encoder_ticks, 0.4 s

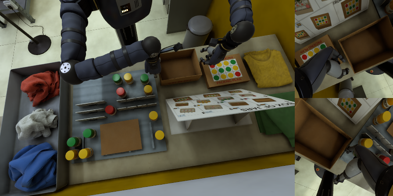R joints 86 26 -82 107 95 -93 102, 400 -10 103, -64 28 -72, 68 -23 -70, 96, tips 15 -12 123, 24 106 124, 6 106 125, -10 40 66, -21 39 59. L joints 81 46 -75 88 97 -100 33, 486 222 105, -72 -1 -70, -68 24 70, 13, tips 15 -27 124, 15 -66 125, 7 -44 74, -10 -40 66, -22 -39 59. Torso joints 579. Base. Camera 729 -193 733, -27 8 -96, 47 88 -6
3025,2349,1111,3261,3126,991,3204,96,15,-12,123,24,106,124,6,106,125,-10,40,66,-21,39,59,2975,2568,1191,3046,3146,912,2421,13,15,-27,124,15,-66,125,7,-44,74,-10,-40,66,-22,-39,59,579,0,0,2048

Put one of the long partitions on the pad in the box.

3078,2394,1102,3297,3105,973,3194,67,15,8,124,24,84,126,6,86,125,-10,40,67,-21,39,60,2993,2621,1214,3101,3134,924,2409,13,15,-27,124,15,-66,125,7,-44,74,-10,-41,65,-22,-39,59,578,0,0,2048
